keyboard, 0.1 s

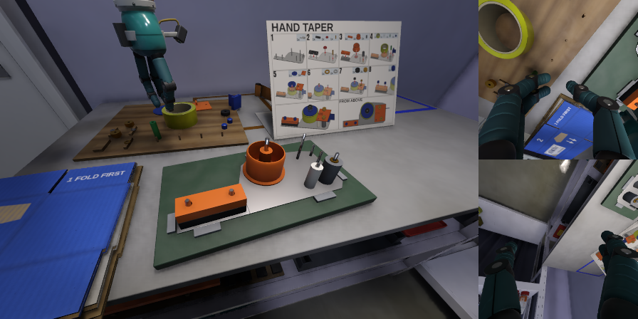R 331 -20 6, 26 94 22, -66 0 75, 126, tips 0 -75 146, 12 74 147, -12 74 147. L -167 129 357, 0 100 -1, 69 -1 -72, 23, tips 0 21 146, 12 -20 147, -12 -20 147. Base. Head 28 40. Camera 255, 0 64 77, 100 0 0

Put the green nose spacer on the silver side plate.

L> a16 f6 w8 q1 x1
